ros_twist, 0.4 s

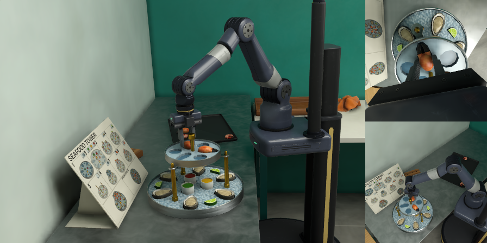R 492 286 196, 0 0 -100, -95 -30 0, 33. Base. Camera 588 1719 761, -6 -95 -32, -99 8 -7

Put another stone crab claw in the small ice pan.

twist: {linear: {x: -0.001, y: -0.001, z: -0.009}, angular: {x: 0.00, y: 0.00, z: 0.00}}
gripper: {position: 0.044}
cmd_vel: {linear: {x: 0.000, y: 0.000}, angular: {z: 0.000}}
